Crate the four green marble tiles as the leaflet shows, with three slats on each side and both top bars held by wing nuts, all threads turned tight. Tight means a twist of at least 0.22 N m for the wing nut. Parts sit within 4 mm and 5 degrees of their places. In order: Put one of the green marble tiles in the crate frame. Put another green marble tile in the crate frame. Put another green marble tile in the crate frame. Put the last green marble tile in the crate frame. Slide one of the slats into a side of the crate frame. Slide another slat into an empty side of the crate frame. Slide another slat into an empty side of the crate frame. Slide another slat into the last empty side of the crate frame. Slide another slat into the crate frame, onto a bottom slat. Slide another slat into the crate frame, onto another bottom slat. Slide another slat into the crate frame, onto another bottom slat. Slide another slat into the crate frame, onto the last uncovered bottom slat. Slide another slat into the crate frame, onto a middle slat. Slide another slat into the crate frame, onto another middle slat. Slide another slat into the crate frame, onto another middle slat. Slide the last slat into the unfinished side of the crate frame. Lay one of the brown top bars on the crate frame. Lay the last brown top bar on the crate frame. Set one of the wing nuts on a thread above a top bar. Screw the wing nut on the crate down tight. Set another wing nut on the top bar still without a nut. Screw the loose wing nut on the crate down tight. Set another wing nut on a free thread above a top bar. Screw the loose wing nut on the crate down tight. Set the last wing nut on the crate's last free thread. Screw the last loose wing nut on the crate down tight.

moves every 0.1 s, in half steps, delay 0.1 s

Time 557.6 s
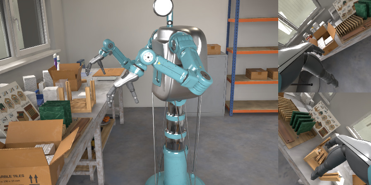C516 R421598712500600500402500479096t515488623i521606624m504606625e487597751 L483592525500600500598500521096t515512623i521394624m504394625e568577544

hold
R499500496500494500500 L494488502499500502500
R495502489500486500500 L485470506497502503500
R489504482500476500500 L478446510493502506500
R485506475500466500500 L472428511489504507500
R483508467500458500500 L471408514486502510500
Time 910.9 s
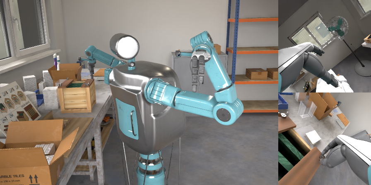C516 R404614758505599487471514595005t511532624i516560625m507544571e471591715 L547556457485585450510551585096t515512623i521394624m504394625e586593494

R499466498501458502500t504500501i499502501m500500502e502498499
R499454480500496500500t502500500i499500500m500500502
R500454452500522500500t501504499i500496499
R502466419500536500500t500501500i500499500
R502482390500544500500t500499500e506480498
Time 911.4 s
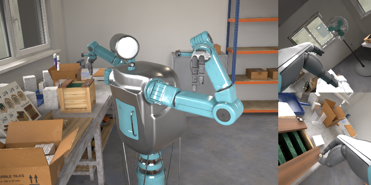C516 R404605748505599487467513593004t515533624i516561625m507544574e472588714 L547556457485585450510551585096t515512623i521394624m504394625e586593494

R500496374498548501500e514452496
R501500368498548501500t500499500e511422493
R503502377498544501500e501408487
R503506392498540499500e492408484
R501514417498530499500e487422483
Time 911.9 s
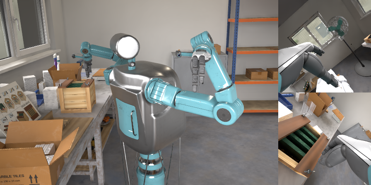C516 R404604717499599488506512599006t515532624i515562626m507544574e473570712 L547556457485585450510551585096t515512623i521394624m504394625e586593494

R500526446496520499500e489456488
R501526473496510501500e495486495
R499516490
hold
hold
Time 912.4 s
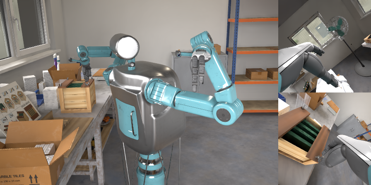C516 R404609710498599487516514598006t515532624i515562626m507544574e472564711 L547556457485585450510551585096t515512623i521394624m504394625e586593494

hold
R500512500
R500524500500502500500
R501528502500508500500
R500524500500520500500
R502514499500552500500e469468493
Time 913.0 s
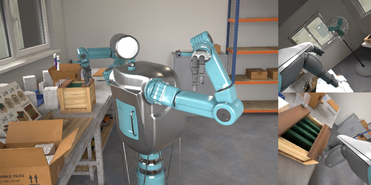C516 R404613710497599486520514597006t515532624i515562626m507544574e471565711 L547556457485585450510551585096t515512623i521394624m504394625e586593494

R501504498500582500500e452434482
R501500498500600500500e443424473
R501500498500604500500t500501500e444426467
R501500498500600500500i500499499e450442467
R503500497500594500500t506502500e456448466
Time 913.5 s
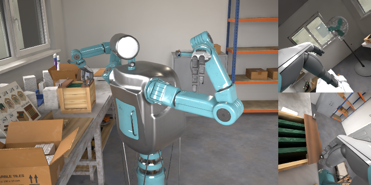C516 R404614710488599492582514556008t508530624i517562626m507544574e458548704 L547556457485585450510551585096t515512623i521394624m504394625e586593494

R503500495498576501500t509503501e463448462
R502500493498554501500t515503501i497500500e465440451
R500500494498530501500t517504501i498500500
Rt518507501i498496499m500500498e488482485
Rt519508501m500500497
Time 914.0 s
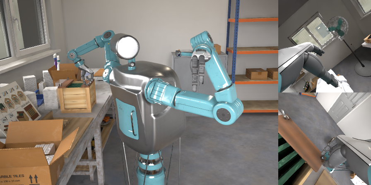C516 R404614710486599499598514512004t497533621i518559625m507544574e451538696 L547556457485585450510551585096t515512623i521394624m504394625e586593494

Rt519506501i498498499m500500497
Rt519504502m500500497
Rt519503502i498500500m500500497
Rt519502502
R501500498499478498500i497501500m499500500
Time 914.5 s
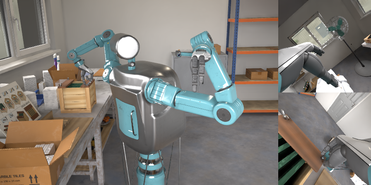C516 R404614710486599499598514512004t496532621i518558625m507544569e451537696 L547556457485585450510551585096t515512623i521394624m504394625e586593494

R502500499499432498500m500500502
R500500500500396500500t517502502i499502500m500500502e550516516
R501500502500382500500t512502502i498503501m500500502e570548540
R501500504500398500500t510500501i499505501m500500502e570562546
R499500504500430500500m500500503e551556536
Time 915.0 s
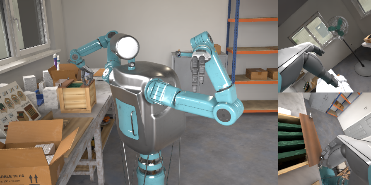C516 R404614709491599489564514575007t510530624i516561625m506544571e463545702 L547556457485585450510551585096t515512623i521394624m504394625e586593494

R499490502500462500500e530536519
R498470501500484500500t503501499i499502500m500500502e516510504
R499456504502488499500t503497499i499505500e514500498
R501456510502476499500t502490500i499510500e519510503
R502462522504462499500t500485500i500514500e528534513
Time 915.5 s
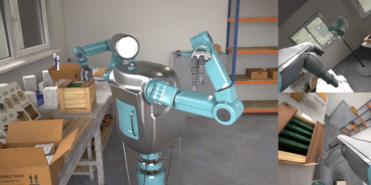C516 R404608710495599488540513591013t516527624i515567626m507544574e469550704 L547556457485585450510551585096t515512623i521394624m504394625e586593494

R502466539504454499500t499483500i500516500e535554522
R501474551504448499500t499483500i500517500e535570524
R503484559506446498500t499483500i500517500e533580524
R504488563506444498500t500483500i501517499e530586521
R503490565506444500500t500484499i501515498e523586519
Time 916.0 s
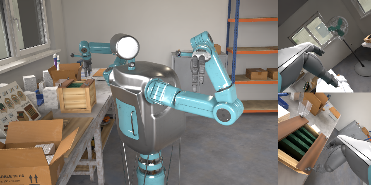C516 R405601722500600490497510599052t515501625i515593626m506544574e478568710 L547556457485585450510551585096t515512623i521394624m504394625e586593494

R504488580508454500500e516570512
R506484602511474501500t500495499e507536504
R506480618511490501500e495516503
R508478626509498504500e479516507
R508478626507500502500e470510510
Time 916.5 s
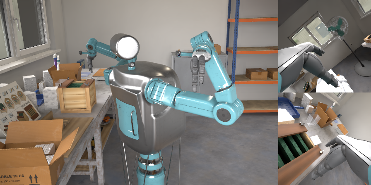C516 R406597748501600497470503595072t515488623i516605624m506544574e478578712 L547556457485585450510551585096t515512623i521394624m504394625e586593494

R508480626
R505480616
R504480602
R501484582
R500488564
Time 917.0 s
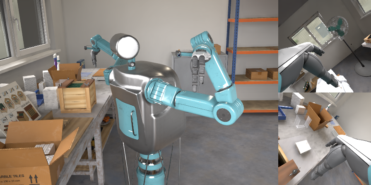C516 R409592777500600498470502595072t515488623i516605624m506544574e466574714 L547556457485585450510551585096t515512623i521394624m504394625e586593494

R500492541
R499494519
hold
hold
hold
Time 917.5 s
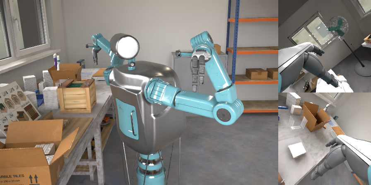C516 R409590785500600499470501595072t515488623i516605624m506544574e461572714 L547556457485585450510551585096t515512623i521394624m504394625e586593494

hold
hold
hold
hold
hold
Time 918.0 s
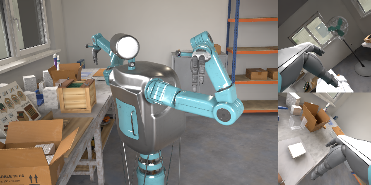C516 R409590785500600500470500595072t515488623i516605624m506544574e462572714 L547556457485585450510551585096t515512623i521394624m504394625e586593494

hold
hold
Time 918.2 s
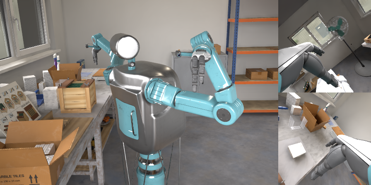C516 R409590785500600500470500595072t515488623i516605624m506544574e462572714 L547556457485585450510551585096t515512623i521394624m504394625e586593494

hold
hold
hold
hold
hold
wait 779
done
